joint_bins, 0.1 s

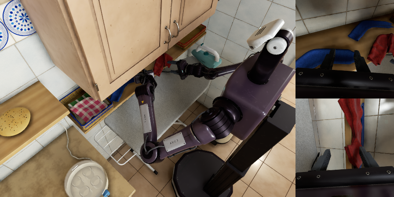R joints 14 47 -54 113 27 -38 -49, 571 -149 1121, 93 14 -35, 35 5 94, 69. L joints 35 43 -36 110 -40 -35 -109, 618 93 1229, 75 -43 -50, -50 -87 0, 44. Torso joints 944. Base. Camera -4 674 2140, 41 -42 -81, -73 -68 -2

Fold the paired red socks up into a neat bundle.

126 127 126 126 136 137 124 140 128 128 128 128 128 128 128 103 128 128 128 128
